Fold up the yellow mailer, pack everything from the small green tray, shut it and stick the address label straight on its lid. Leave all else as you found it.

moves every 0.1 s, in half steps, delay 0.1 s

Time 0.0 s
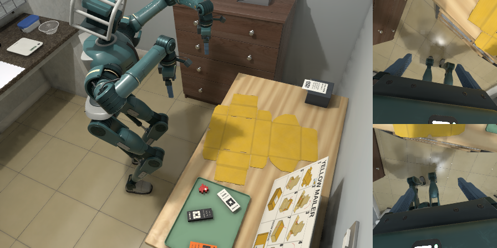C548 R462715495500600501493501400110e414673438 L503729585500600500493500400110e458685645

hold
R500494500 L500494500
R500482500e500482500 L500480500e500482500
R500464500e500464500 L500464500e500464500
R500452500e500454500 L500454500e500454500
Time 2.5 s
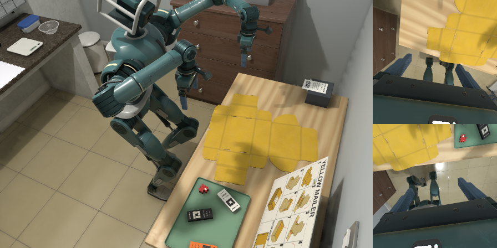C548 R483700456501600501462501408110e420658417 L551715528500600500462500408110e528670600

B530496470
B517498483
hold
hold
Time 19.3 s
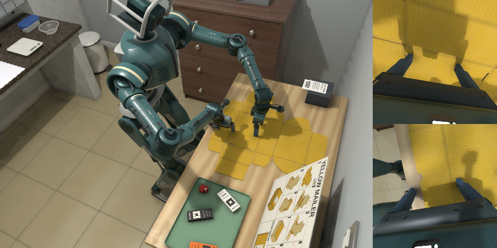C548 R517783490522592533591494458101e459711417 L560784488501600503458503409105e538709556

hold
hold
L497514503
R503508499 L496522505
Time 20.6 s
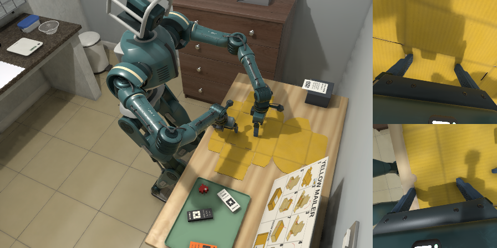C548 R520783489520592533591495458102e461711417 L560784488501600499459500409105e539709558

R511504496 L489544515
R513504495 L488546517
R517504492
R519504491
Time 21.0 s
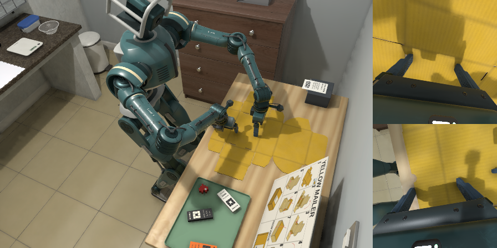C548 R520783489520592534591495459103e461711418 L560784488502600499459500409105e539709558

R523502488
R525494489
R525482487499502493506
R528468486
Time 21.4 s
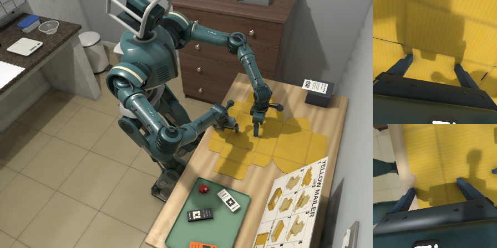C548 R521782489519592534591496459104e461710418 L560784488502600499459500409105e539709558

R531462483
R540458478497502492500
R546458475
R554462472 L488546517
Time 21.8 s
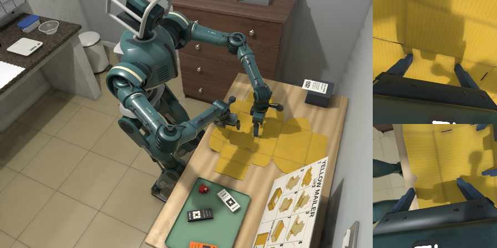C548 R523773487518592535591498460105e461707417 L560784488503600498459500409105e539709558

R552470471494504489490
R530470483488504477500
R496474500482504466482
R462486516480502456500
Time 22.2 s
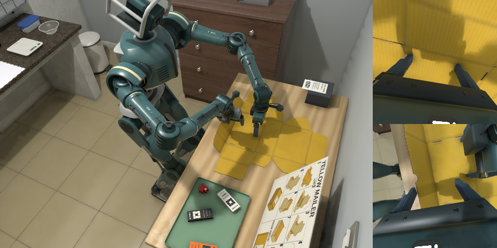C548 R526766486527592530590486459086e460702416 L560784488502600499459500409105e539709558

R447498525478500451485
R446518528478498451500 L490546517513502499500
R454536525478498451487
R468546518481500454500e497578512
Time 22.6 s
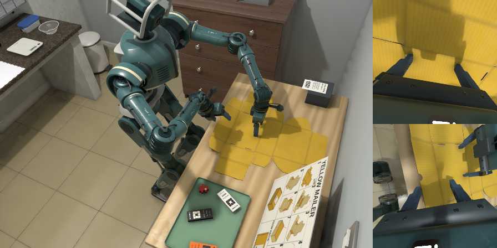C548 R514769491558580515579449465063e456709414 L560784488502600499459500409105e539709558

R478548514485500460500
R490532509491500476500
hold
R505502498
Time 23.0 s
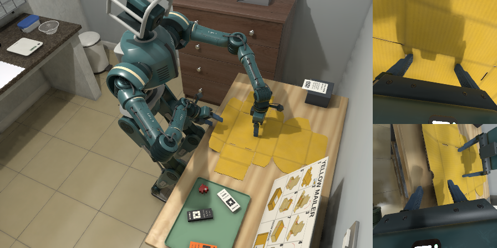C548 R510776493572568510567433469062e455721417 L560784488502600499459500409105e539709558

hold
hold
hold
R505504498500500500500
hold
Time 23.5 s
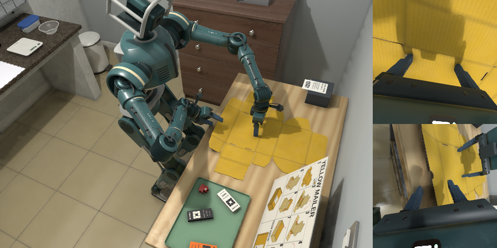C548 R511776493572568510567433469062e455720417 L560784488502600499459500409105e539709558

hold
hold
R523496488 L491540516
R544486476500500500494 L491536516
R552470466
